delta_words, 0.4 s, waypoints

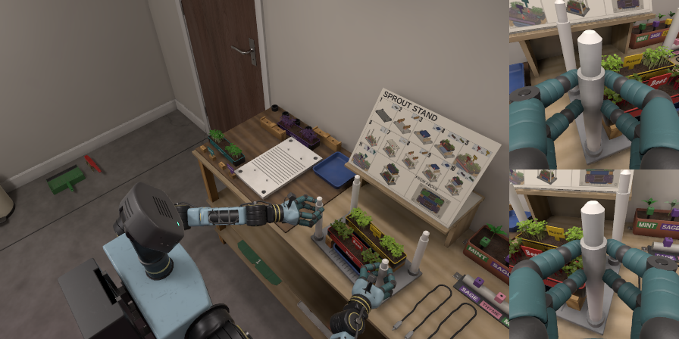R 269 1066 615, 60 23 77, 79 1 -62, 17, tips 18 -17 129, 19 16 130, -19 16 130, -19 -15 130. L 112 1067 867, 95 24 21, 22 2 -98, 16, tips 18 13 130, 19 -19 131, -19 -18 131, -19 14 130. Base. Camera 1254, -7 70 71, 100 10 0

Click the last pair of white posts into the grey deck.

R right 0 tipaway 0 close 15t500537474i500451453m500450450r500550451 L up 3 tipaway 0 close 15t500463472i500552450m500551451r500451451 B500500500
